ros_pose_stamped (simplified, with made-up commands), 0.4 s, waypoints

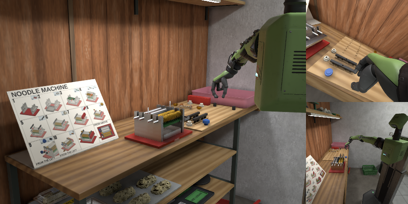R 187 -790 150, -3 19 -98, 85 -50 -12, 26, tips 15 26 124, 23 67 125, 6 67 125, -10 40 66. Base. Camera 275 833 469, 16 -96 -22, -99 -17 0
pose: {position: {x: 0.1869, y: -0.7902, z: 0.1503}, orientation: {x: -0.867, y: -0.489, z: -0.036, w: 0.091}}
gripper: {position: 0.0260}
thumb: {thumb_x: 0.0152, thumb_y: 0.0261, thumb_z: 0.1241}
index: {index_x: 0.0235, index_y: 0.0671, index_z: 0.1255}
middle: {middle_x: 0.0064, middle_y: 0.0671, middle_z: 0.1254}
ring: {ring_x: -0.0099, ring_y: 0.0401, ring_z: 0.0663}
base: {forward: 0.0000, left: 0.0000, turn_left: 0.000}

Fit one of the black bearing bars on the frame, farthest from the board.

pose: {position: {x: 0.1849, y: -0.7906, z: 0.1501}, orientation: {x: -0.867, y: -0.489, z: -0.037, w: 0.091}}
gripper: {position: 0.0259}
thumb: {thumb_x: 0.0153, thumb_y: 0.0258, thumb_z: 0.1241}
index: {index_x: 0.0236, index_y: 0.0668, index_z: 0.1257}
middle: {middle_x: 0.0063, middle_y: 0.0669, middle_z: 0.1255}
ring: {ring_x: -0.0098, ring_y: 0.0401, ring_z: 0.0664}
base: {forward: -0.0002, left: 0.0000, turn_left: 0.118}
